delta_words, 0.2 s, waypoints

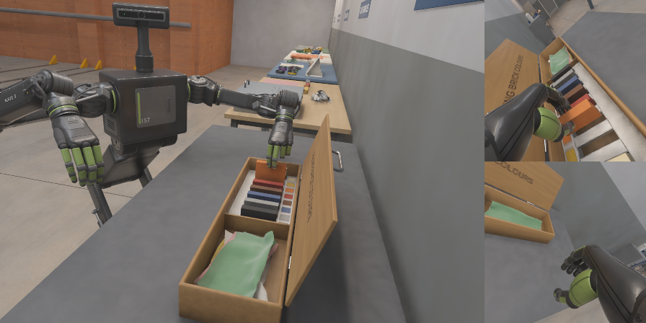R -313 348 671, 11 99 -12, 67 -16 -72, 37, tips 15 21 124, 21 73 126, 4 73 125, -13 73 122, -28 75 110. L 134 433 1010, 0 100 -6, 22 6 97, 14, tips 15 -32 124, 24 -61 125, 6 -61 125, -10 -43 56, -22 -41 51. Base. Camera 1357, 3 39 92, 100 -7 0

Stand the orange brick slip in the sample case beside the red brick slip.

R right 0 tipaway 0 close 1t500500500i500500500m500500500r500500500l501500500 L down 2 near 1 tipaway 0 close 14t501475491i498512496m499513494r500500500l501501501 B500500500
